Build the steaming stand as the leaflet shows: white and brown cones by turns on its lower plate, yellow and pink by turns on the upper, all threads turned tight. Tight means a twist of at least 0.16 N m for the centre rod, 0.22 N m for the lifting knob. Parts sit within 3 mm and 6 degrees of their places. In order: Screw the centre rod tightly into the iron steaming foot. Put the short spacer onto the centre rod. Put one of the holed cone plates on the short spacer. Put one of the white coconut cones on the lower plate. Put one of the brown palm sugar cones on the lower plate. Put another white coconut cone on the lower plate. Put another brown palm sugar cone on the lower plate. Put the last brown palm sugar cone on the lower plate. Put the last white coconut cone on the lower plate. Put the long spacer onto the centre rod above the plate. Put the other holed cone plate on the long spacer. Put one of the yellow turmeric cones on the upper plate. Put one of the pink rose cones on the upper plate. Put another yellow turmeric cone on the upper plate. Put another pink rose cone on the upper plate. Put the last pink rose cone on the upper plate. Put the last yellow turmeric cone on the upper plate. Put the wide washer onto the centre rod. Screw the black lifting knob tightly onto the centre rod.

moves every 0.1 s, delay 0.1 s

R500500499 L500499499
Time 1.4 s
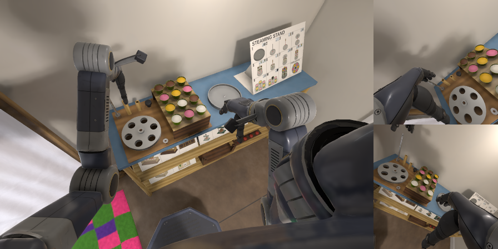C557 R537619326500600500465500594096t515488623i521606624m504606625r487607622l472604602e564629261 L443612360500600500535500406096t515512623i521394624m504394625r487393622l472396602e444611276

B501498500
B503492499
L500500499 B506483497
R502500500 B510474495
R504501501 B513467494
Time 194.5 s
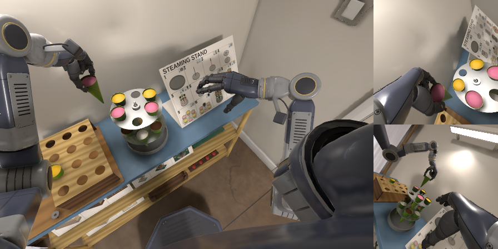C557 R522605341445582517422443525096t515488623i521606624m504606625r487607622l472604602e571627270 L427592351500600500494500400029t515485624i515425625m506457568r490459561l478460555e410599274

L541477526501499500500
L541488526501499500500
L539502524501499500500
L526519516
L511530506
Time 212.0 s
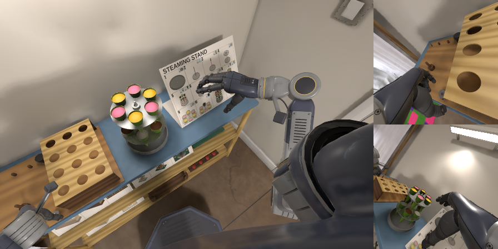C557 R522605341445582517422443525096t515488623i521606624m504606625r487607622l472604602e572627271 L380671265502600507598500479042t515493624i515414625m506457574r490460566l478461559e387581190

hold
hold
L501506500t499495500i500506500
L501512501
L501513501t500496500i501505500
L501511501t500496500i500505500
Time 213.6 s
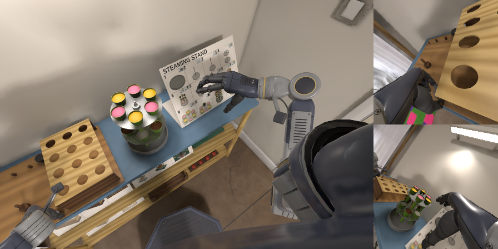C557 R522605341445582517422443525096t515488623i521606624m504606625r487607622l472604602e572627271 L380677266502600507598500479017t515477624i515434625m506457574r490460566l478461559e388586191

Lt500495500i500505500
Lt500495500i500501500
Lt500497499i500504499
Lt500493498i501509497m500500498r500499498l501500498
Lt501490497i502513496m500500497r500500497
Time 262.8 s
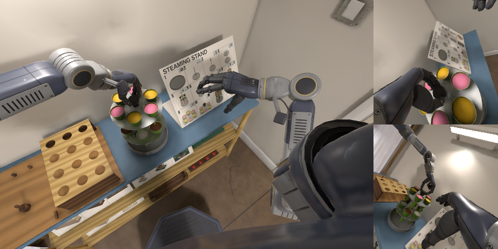C557 R522605341445582517422443525096t515488623i521606624m504606625r487607622l472604602e571627270 L453614351500600501456500410028t519475624i524430626m505433625r490457556l478459551e388551270

L501499497500520500500
L501500497500520500500e502515503
L502500497499520500500t490475491r500500499
L502500497499520500500
L501500497500520500500
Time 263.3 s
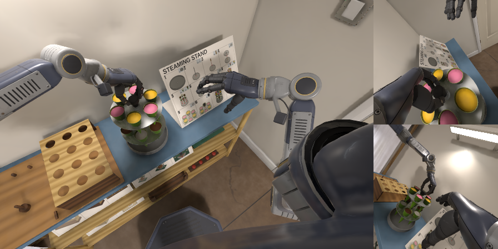C557 R522605341445582517422443525096t515488623i521606624m504606625r487607622l472604602e571627270 L453614351500600501428500430028t520475624i524431625m505433625r490457556l478459551e388558270

L500500497500519500500t488475491i499514496
L500500498500512500500
hold
hold
hold
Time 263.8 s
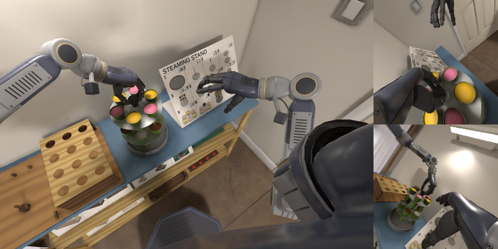C557 R522605341445582517422443525096t515488623i521606624m504606625r487607622l472604602e571627270 L453614351501600501414501449027t520474624i524432625m505432625r490457556l478459550e390563273

Lt494488497i499507499m501506498
Lt501500500i500501500m500501500
Lt500501500i500499500m500498500
Lt498503500i500497500m500497500
Lt498503500i500496500m500496500
L499499499500501500500t497508500i500492500m500492500r500501502l500501501
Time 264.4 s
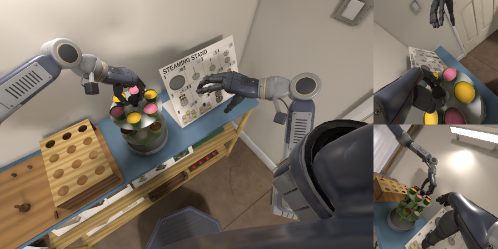C557 R522605341445582517422443525096t515488623i521606624m504606625r487607622l472604602e571627270 L453614351500600501414500449033t521477624i524429625m505429625r490457556l478459550e390563273

Lt496507500m501492500r500503503l500501503
Lt496505500m501495500r500502506l501502506
Lt497502500i499499500r500501504l500500504
Lt498501500m501500500l500500502
Lr500500502l500500502
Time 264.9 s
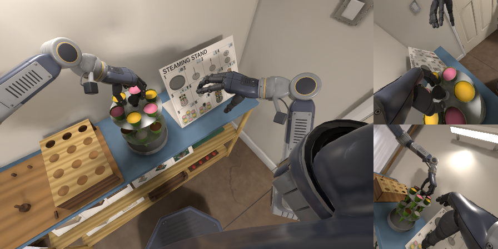C557 R522605341445582517422443525096t515488623i521606624m504606625r487607622l472604602e571627270 L453614351500600500413500450048t516485624i524422625m506422625r490460561l478460556e390564273

hold
Lr500500502
Lr500500502l501500502
L500490499r500500502
L500472499r500500502e500482502
L498461494500497501500
L492460485500492501500
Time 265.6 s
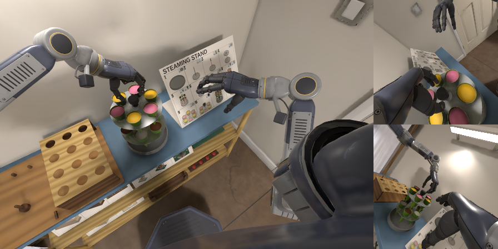C557 R522605341445582517422443525096t515488623i521606624m504606625r487607622l472604602e571627270 L453606351500600501414500450048t516485624i523422625m506422625r490460566l479460559e390560273

L486471476500487500500
L482486469500484499500e478482465
L480498466500482500500
L480502466500481500500
L481502466500481499500
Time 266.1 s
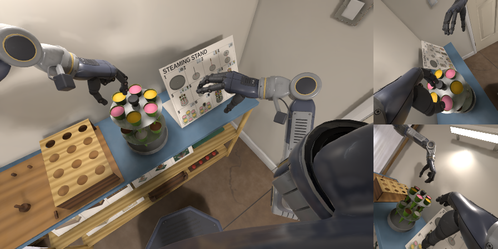C557 R522604341445582517422443525096t515488623i521606624m504606625r487607622l472604602e572627270 L444597336499600501431500428048t516485624i523422625m506422625r490460566l479460559e381548258

L481502466499481499500
L481502466499481500500e490496461
L482501468500482500500e494499465
L487501477500487500500
L495500489
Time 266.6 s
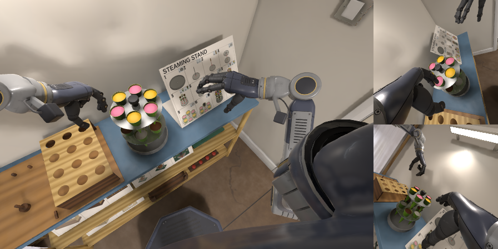C557 R522604341445582517422443525096t515488623i521606624m504606625r487607622l472604602e572627271 L434598319500600501460501408048t516485624i523422625m506422625r490460566l479460559e374545236

hold
L501500500
hold
hold
hold
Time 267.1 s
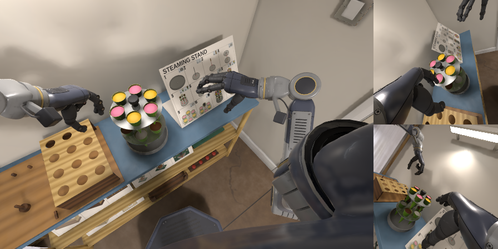C557 R522605341445582517422443525096t515488623i521606624m504606625r487607622l472604602e571627270 L434598318500600500462500408048t516485624i523422625m506422625r490460566l479460559e374544232

L501499499500499500500
L501499499
hold
hold
hold
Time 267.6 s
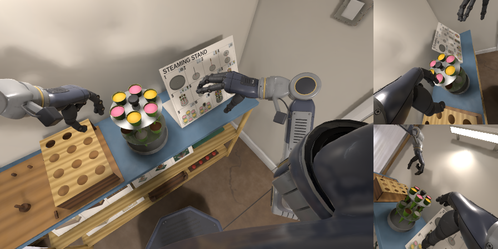C557 R522605341445582517422443525096t515488623i521606624m504606625r487607622l472604602e571627270 L434598318500600500463500407048t516485624i523422625m506422625r490460566l479460559e374544233

hold
hold
hold
hold
hold
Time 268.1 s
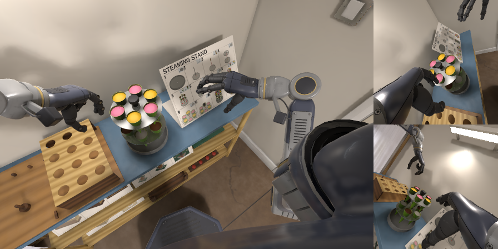C557 R522605341445582517422443525096t515488623i521606624m504606625r487607622l472604602e571627270 L434598318500600500463500407048t516485624i523422625m506422625r490460566l479460559e374544233

done
